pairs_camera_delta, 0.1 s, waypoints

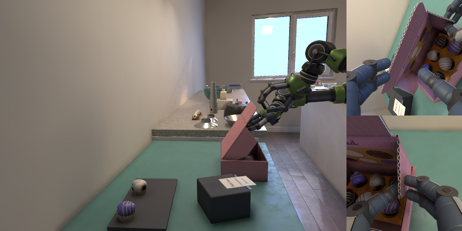R 305 58 1076, -85 53 4, -6 -18 98, 1, tips 0 -10 144, 12 7 146, -12 9 144. L 339 -43 929, -82 49 30, 57 74 35, 40, tips 0 29 145, 12 -28 146, -12 -28 146. Base. Camera 394, -4 -98 -18

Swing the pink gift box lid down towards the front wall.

R: position x=+0 y=+2 z=-1 rotation rx=+0.1 ry=-0.2 rz=-0.3 grip=-1 thumb thumb_x=+0 thumb_y=+4 thumb_z=-1 index index_x=+0 index_y=-7 index_z=-2 middle middle_x=+0 middle_y=+0 middle_z=+0 | L: position x=-5 y=-15 z=+12 rotation rx=-7.1 ry=+2.9 rz=+2.6 grip=+1 thumb thumb_x=+0 thumb_y=+0 thumb_z=+0 index index_x=+0 index_y=-1 index_z=+0 middle middle_x=+0 middle_y=+0 middle_z=+0 | base forward=+1 left=-1 turn_left=+0.0
